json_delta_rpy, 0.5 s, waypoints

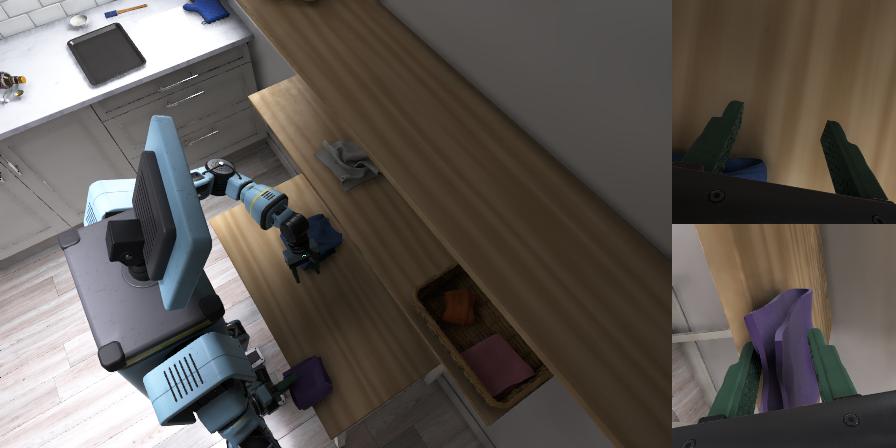R 165 -256 822, 96 7 -26, 26 1 96, 38. L 376 8 871, -8 -39 -92, -100 9 5, 64. Base. Camera 158 -553 2236, 26 43 -87, 85 -53 -1

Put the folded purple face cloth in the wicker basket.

{"right": {"position": {"x": -1.8, "y": 0.3, "z": -3.4}, "rotation": {"roll": 0.1, "pitch": -0.1, "yaw": 0.0}, "grip": 0.25}, "left": {"position": {"x": 0.0, "y": -0.1, "z": -0.1}, "rotation": {"roll": 0.0, "pitch": 0.0, "yaw": 0.1}}, "base": {"forward": -0.1, "left": -0.1, "turn_left": 0.0}}
